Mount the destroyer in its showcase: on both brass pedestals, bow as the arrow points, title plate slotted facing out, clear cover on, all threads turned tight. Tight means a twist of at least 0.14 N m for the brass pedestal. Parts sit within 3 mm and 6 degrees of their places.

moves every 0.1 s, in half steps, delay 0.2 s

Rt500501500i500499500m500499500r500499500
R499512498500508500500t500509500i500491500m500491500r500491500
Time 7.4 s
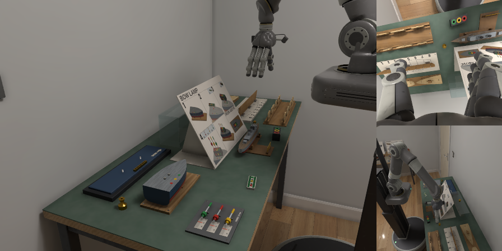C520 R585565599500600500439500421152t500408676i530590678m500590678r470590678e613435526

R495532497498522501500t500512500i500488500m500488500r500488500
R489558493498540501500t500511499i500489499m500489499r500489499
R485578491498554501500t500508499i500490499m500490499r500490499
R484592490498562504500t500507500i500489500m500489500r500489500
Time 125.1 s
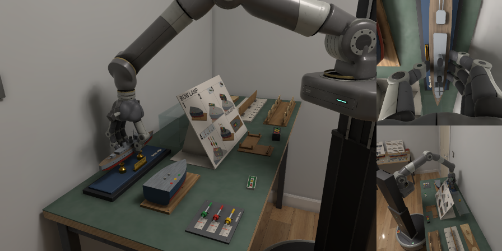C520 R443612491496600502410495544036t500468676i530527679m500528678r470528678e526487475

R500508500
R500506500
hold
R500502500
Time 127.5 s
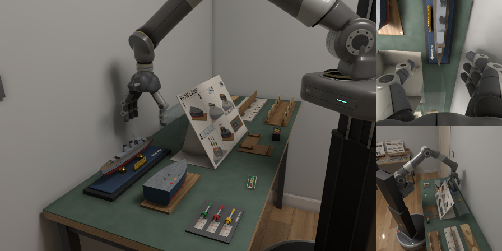C520 R459592521496600501410496544121t500427676i530571679m500571678r470571679e539467491

R554492601499500497500
R554492601
R554492601501498498500
R555492604
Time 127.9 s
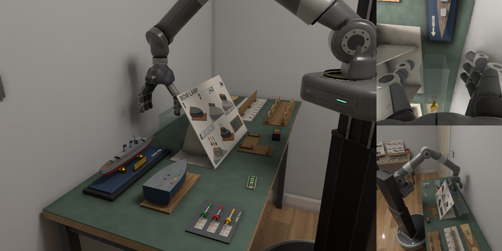C520 R472590544497600501410497543121t500427676i530571679m500571678r470571679e545465503

R554492601501500498500
R554494601
R551494596
R547492589
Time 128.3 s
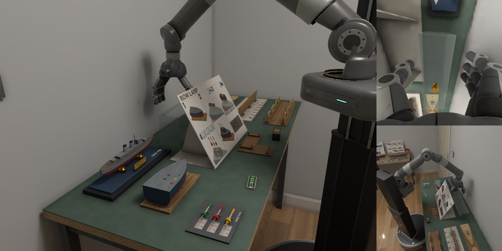C520 R484588566498600501409498542121t500427676i530571679m500571678r470571679e550466514

R537494570501498498500
R526496547
R511498523
hold
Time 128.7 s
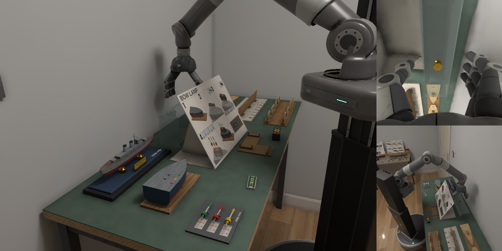C520 R493587584499600501409499541121t500427676i530571679m500571678r470571679e553469522

hold
R499520497
R499540497500502500500
R499554496
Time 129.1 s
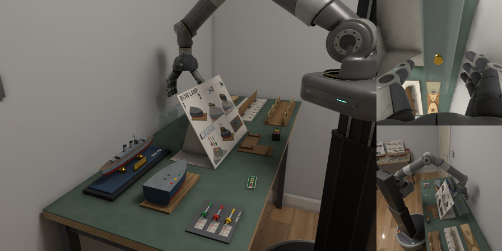C520 R494587586499600501409498541121t500427676i530571679m500571678r470571679e553470523

R499554497
R501550498
R500540500501502503500
R500524500
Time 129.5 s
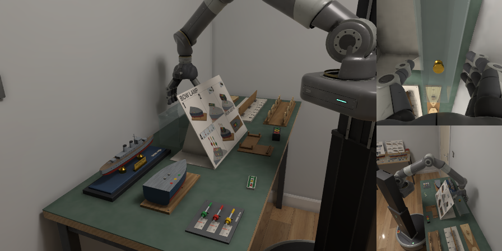C520 R494599585499600501409499542121t500427676i530571679m500571678r470571679e550476525

hold
hold
hold
R500500500
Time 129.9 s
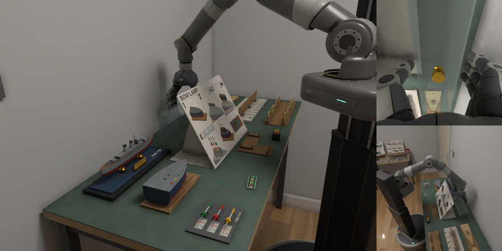C520 R494603585498600501410498543121t500427676i530571679m500571678r470571679e550477526

Rt500506500i500496500m500496500r500497500
hold
Rm500496500r500497500
Ri500496500m500496500r500496500
Rm500496500
Rt500501500i500496500m500496500r500496500
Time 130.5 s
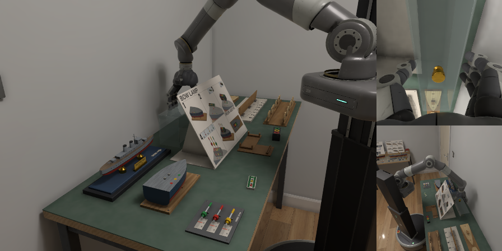C520 R493603585498600501410498543110t500432676i530565678m500565678r470566678e550477526

Rt500503500i500496500m500496500r500496500
Ri500496500m500496500r500496500
Rt500504500i500496500m500496500r500496500
Ri500496500m500496500r500496500
Rt500504500i500496500m500495500r500496500
Ri500496500m500495500r500496500
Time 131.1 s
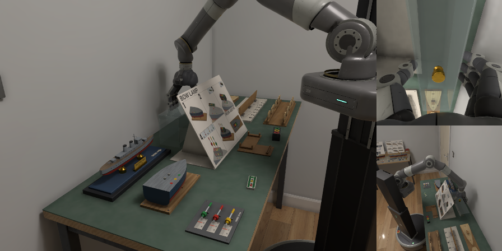C520 R493603585498600501410498543102t500435676i530560678m500560678r470561678e550477526

Rt500499500i500496500m500495500r500496500
Ri500496500m500501500r500496500
Ri500496500m500501500r500496500
Rt500506500i500499500m500498500r500499500
Rt500512500i500496500m500495500r500496500
Rt500517500i500493500m500492500r500493500
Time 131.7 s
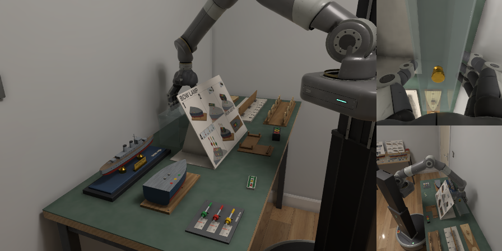C520 R493603585498600501410498543099t500435676i530556678m500557678r470557678e550477526

R500486500t500517500i500492500m500492500r500492500
R498462499t500517500i500490500m500490500r500490500
R496428494
R493398483
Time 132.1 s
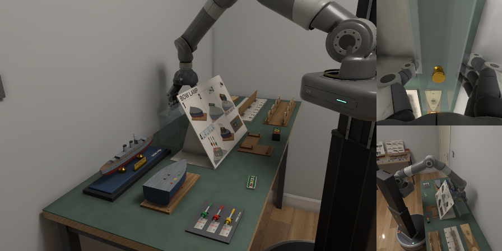C520 R493600585498600501410498543095t500438676i530556678m500556678r470556678e551475525

R484388467
R472394448
R461410429
R454426414
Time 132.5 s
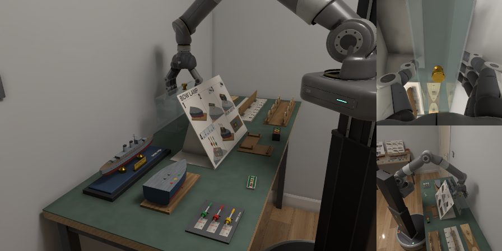C520 R490579579498600501410497543095t500438676i530556678m500556678r470556678e554463516

R449444404
R446460399
R445474396
R445482396
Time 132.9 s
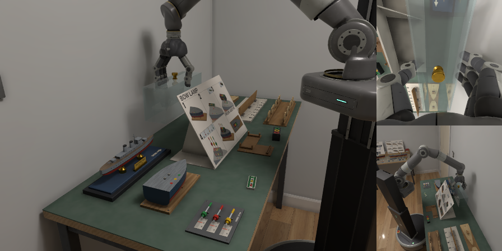C520 R479566558498600501410497543095t500438676i530556678m500556678r470556678e553456504

R444490394
R445494392
R444498394
R443498395
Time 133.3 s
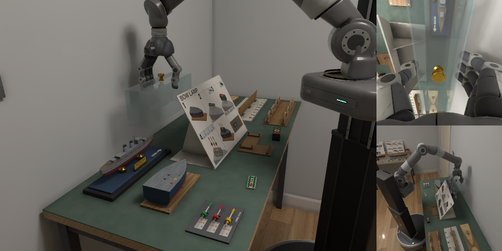C520 R467564535498600501410498543095t500438676i530556678m500556678r470556678e549456493

R444498394e475516462
R444498394e475520464
R447498397
R450498402
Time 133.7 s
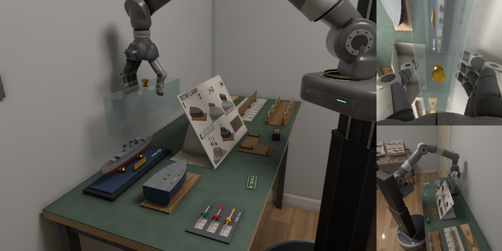C520 R454565511498600501410498543095t500438676i530556678m500556678r470556678e544460484

R458500415
R467498438
R481496464499502502500
hold
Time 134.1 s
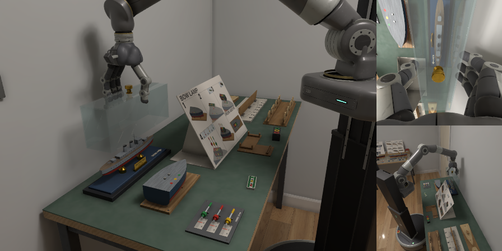C520 R444566493498600502410498543095t500438676i530556678m500556678r470556678e538465476

R501494498
hold
hold
R500516500
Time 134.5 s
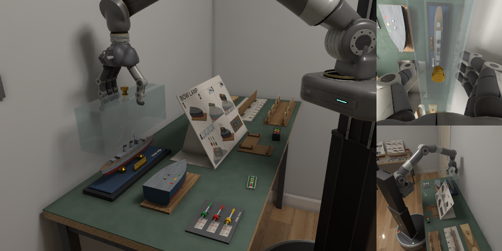C520 R443565491498600501410497544095t500438676i530556678m500556678r470556678e538466476

R501536503
R501560503498500499500
R500572500
R501580498
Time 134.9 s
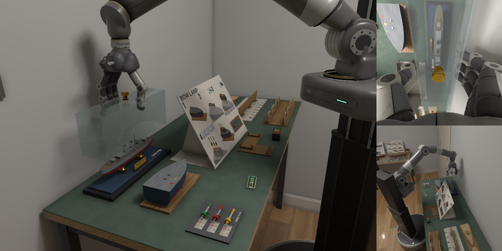C520 R443573491498600501410498544095t500438676i530556678m500556678r470556678e536469476

R501578498
R502570501
R502556501
R500534500
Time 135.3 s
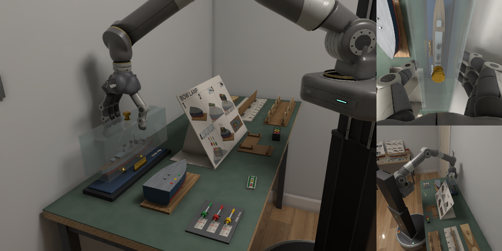C520 R443592491498600500410498544095t500438676i530556678m500556678r470556678e531477477

R501518498
R501508498
R502506501
R502506501
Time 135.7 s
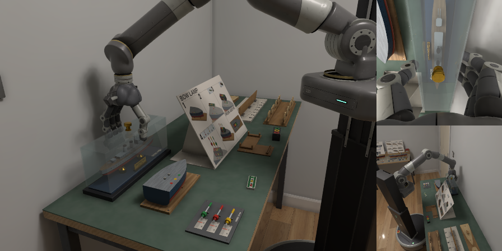C520 R443598491498600500410498544095t500438676i530556678m500556678r470556678e529480477

R500506500
hold
hold
R502502501t500513500i500493500m500493500r500493500
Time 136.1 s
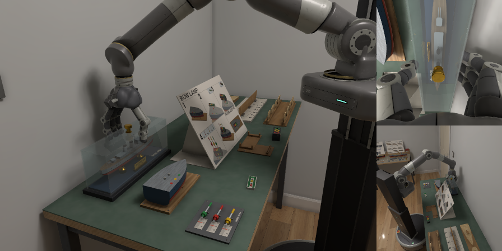C520 R443599491498600500410498544095t500438676i530556678m500556678r470556678e529481477

R502500501t500504500i500498500m500498500r500498500
Rt500499500i500501500m500501500r500501500
R500494500t500498500i500502500m500502500r500502500
R500478500t500497500i500503500m500503500r500503500
R500456500t500496500i500504500m500504500r500504500
R501428498t500489500i500513500m500513500r500512500
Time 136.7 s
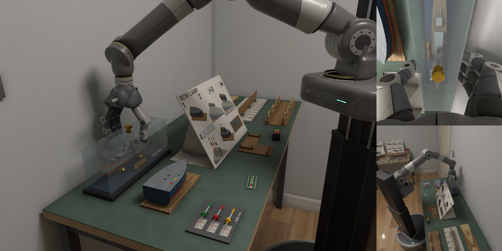C520 R443597491498600500410498544100t500435676i530558679m500558678r470558678e530479477

R504408499i500513500m500512500r500512500
R520404498t500493500
R537416496i500504499
R544446494t500500499
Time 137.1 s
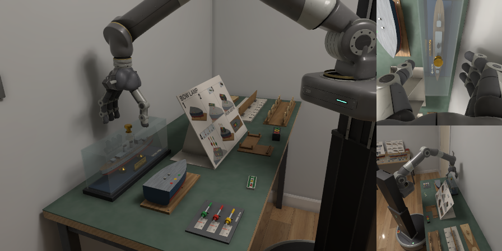C520 R445579491497600500410497544121t500426676i530570679m500570679r470570679e536469476

R542476496
R524496498
R507500498
hold
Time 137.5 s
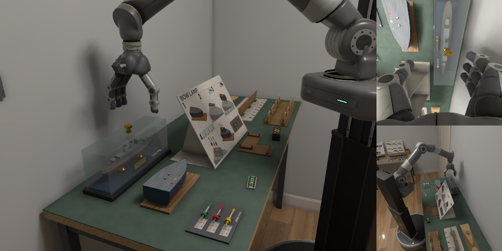C520 R453572490497600500410497544121t500426675i530571678m500571678r470571679e543460475

R500500500
hold
hold
hold
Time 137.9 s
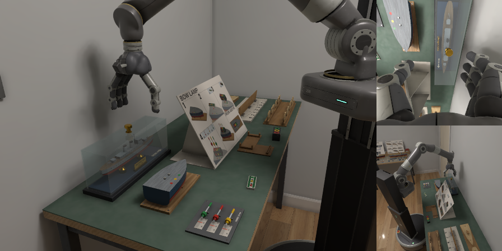C520 R453572490498600500410498544121t500426675i530572678m500571678r470571679e542460475

hold
hold
hold
hold
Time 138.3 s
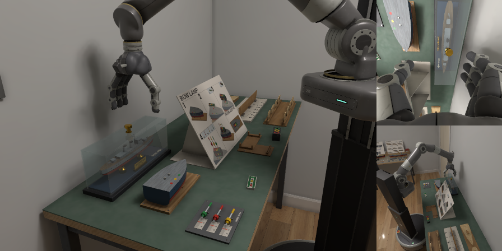C520 R453572490498600500410498544121t500426675i530572678m500571678r470571679e542460475

hold
hold
hold
hold
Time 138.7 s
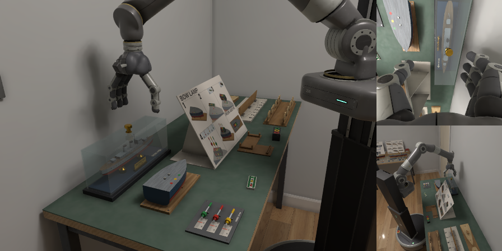C520 R453572490498600500410498544121t500426675i530572678m500571678r470571679e542460475

done
